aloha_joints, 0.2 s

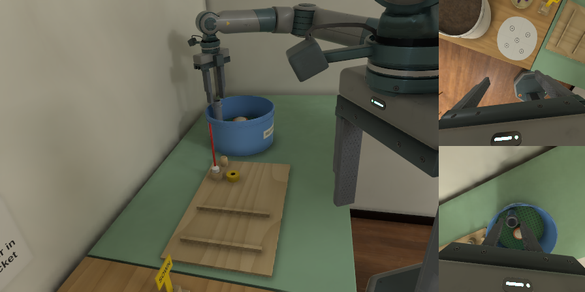R joints 111 70 -106 75 -84 95 -116, 577 -641 179, 0 0 -100, -87 -50 0, 48. L joints 121 43 -98 103 -66 98 -121, 558 239 316, 0 0 -100, 0 -100 0, 128. Torso joints 595. Base. Camera 749 455 574, -13 -87 -47, -97 20 -10
[2.103, 0.757, -1.708, 1.791, -1.145, 1.712, -2.103, 1.00, 1.941, 1.224, -1.853, 1.311, -1.472, 1.665, -2.018, 0.37, 0.595, 0.000, 0.000, 0.000]

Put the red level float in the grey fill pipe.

[2.103, 0.758, -1.708, 1.791, -1.145, 1.712, -2.104, 1.00, 1.983, 1.184, -1.824, 1.360, -1.453, 1.728, -1.928, 0.37, 0.595, 0.000, 0.000, 0.000]
